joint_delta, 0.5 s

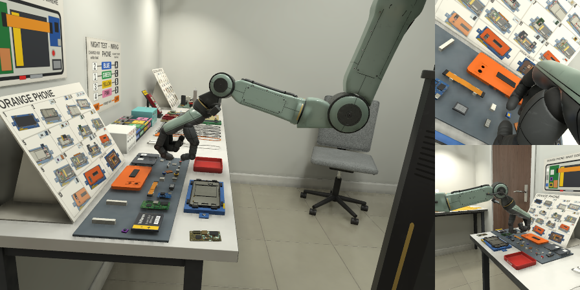R joints -46 6 97 7 -67 -10, 420 416 71, -1 0 -100, 56 83 -1, 10, tips 22 34 129, 24 74 131, 8 53 90, -14 49 80. Torso joints 700. Base. Camera -387 771 376, 82 -50 -27, -50 -86 8

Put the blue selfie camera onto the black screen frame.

R520535447510520481494t500505499i501496498m499500500r501500500 B500500500
